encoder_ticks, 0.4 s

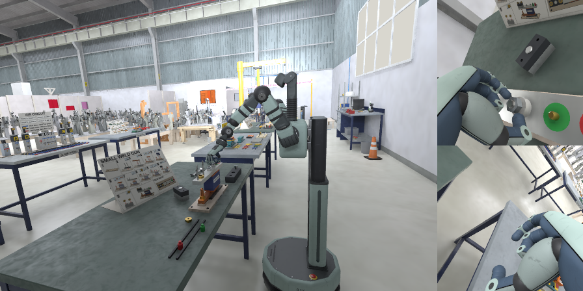R joints 158 53 44 88 75 -13 -52, 510 -409 314, 0 0 -100, 98 -20 0, 26, tips 13 13 91, 13 66 91, 5 37 62, -8 34 55. L joints 158 19 2 118 41 -4 24, 474 377 167, 0 0 -100, -64 -77 0, 14, tips 14 -20 90, 14 -58 92, 5 -37 62, -9 -34 55. Torso joints 721. Base. Camera 54 1549 518, 31 -93 -19, -95 -30 -6
3849,2657,2549,3044,2897,1902,1455,26,13,13,91,13,66,91,5,37,62,-8,34,55,3850,2267,2069,3389,2515,2001,2316,14,14,-20,90,14,-58,92,5,-37,62,-9,-34,55,721,0,0,2048

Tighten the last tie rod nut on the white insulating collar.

3850,2657,2549,3045,2898,1902,1455,26,13,12,91,13,66,91,5,37,62,-8,34,56,3672,2131,2125,3150,2748,1645,2728,14,14,-20,90,14,-58,91,5,-36,62,-9,-34,55,721,0,0,2048
